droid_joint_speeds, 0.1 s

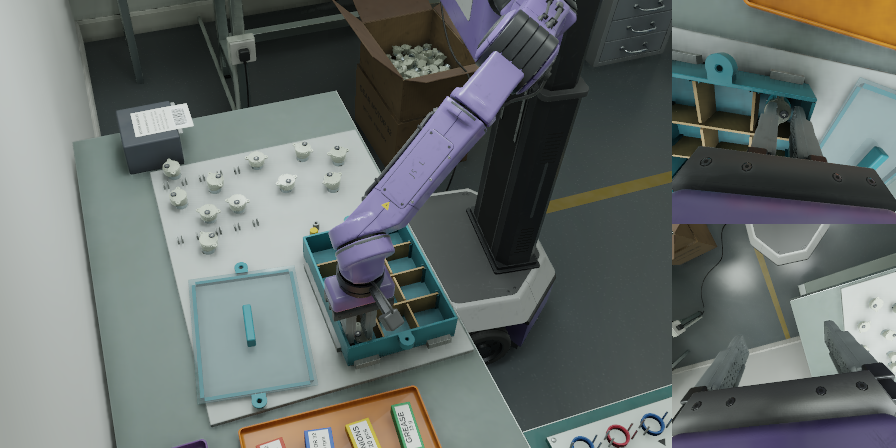R joints 156 28 54 126 -17 -79 90, 330 -75 274, 0 0 -100, 0 100 0, 94. L joints 131 53 -7 69 -17 -62 -93, 462 620 53, -1 0 -100, 99 12 -1, 19. Torso joints 719. Base. Camera 646 1285 1036, -15 -67 -73, -98 20 1

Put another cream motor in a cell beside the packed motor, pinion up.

[0.00, 0.01, 0.00, 0.01, 0.00, 0.00, 0.00, 0.00, 0.25, -0.04, -0.13, 0.09, 0.01, -0.12, 0.07, 0.79, 0.000, 0.000, 0.000, 0.00]
